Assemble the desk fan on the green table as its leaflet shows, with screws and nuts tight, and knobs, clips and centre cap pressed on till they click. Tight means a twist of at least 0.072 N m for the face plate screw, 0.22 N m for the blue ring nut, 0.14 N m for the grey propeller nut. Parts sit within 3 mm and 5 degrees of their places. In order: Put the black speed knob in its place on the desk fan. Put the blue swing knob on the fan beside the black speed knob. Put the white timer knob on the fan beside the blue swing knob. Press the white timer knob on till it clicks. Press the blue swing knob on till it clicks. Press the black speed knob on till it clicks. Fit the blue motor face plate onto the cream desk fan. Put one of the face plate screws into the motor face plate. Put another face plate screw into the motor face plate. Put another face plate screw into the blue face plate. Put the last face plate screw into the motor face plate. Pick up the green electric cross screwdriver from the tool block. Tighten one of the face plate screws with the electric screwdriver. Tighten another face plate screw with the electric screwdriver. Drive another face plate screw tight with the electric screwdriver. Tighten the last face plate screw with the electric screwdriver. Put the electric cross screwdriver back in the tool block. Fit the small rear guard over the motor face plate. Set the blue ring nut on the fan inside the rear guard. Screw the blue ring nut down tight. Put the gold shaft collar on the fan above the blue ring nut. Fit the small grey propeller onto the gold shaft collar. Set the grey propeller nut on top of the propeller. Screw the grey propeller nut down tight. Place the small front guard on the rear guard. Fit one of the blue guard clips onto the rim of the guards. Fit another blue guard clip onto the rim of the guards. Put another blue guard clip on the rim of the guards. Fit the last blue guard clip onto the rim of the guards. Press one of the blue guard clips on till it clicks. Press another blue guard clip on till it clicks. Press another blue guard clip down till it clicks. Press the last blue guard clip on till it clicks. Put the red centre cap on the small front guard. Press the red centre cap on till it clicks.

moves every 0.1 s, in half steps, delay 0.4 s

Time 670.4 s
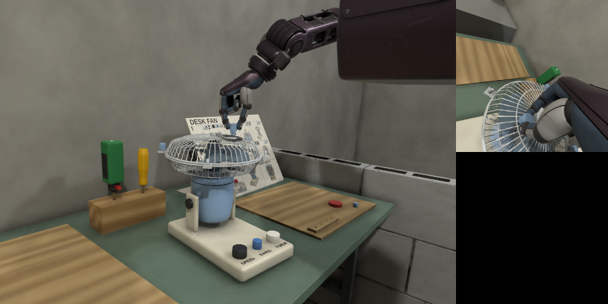C511 R506519413501600500400501507003t513529604i513551605m505538552r492536547l482535543e583452445

R488526483
R497516493
hold
hold
hold
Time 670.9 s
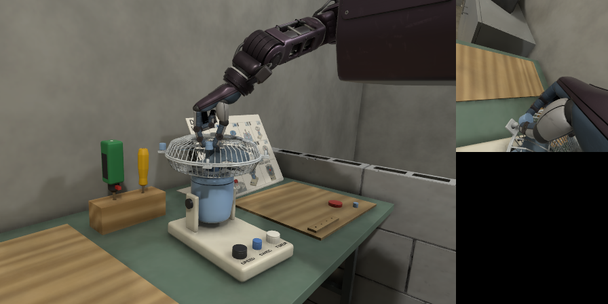C511 R497526401501600500400501494003t513529604i513551605m505538552r492536547l482535543e570458443

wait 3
R500500496
hold
hold
R499500498
hold
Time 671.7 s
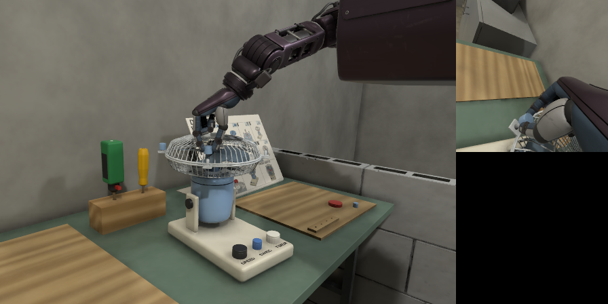C511 R497526401500600500400500494003t513529604i513551605m505538552r492536547l482535543e570459443

R500500500
R499502503
R499504503
R498508501
R499510498
R499512498
R499510498
R499510498
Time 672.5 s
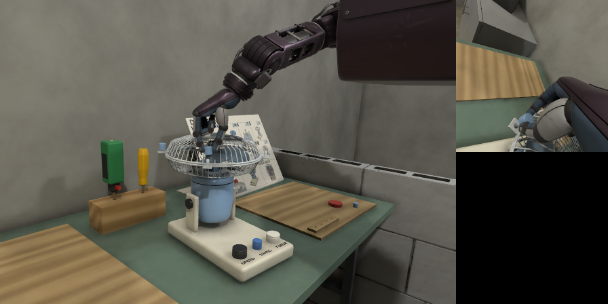C511 R497527402500600500400500493003t513529604i513551605m505538552r492536547l482535543e570460443

R499510498
R499512498
R501510497
R500508496
hold
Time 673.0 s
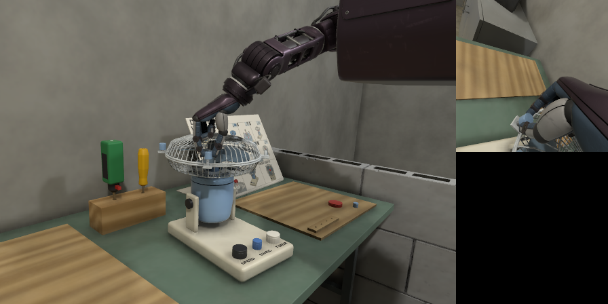C511 R497529402500600500400500493003t513529604i513551605m505538552r492536547l482535543e570462443

hold
R499500498
hold
hold
Rt501507498i501493498
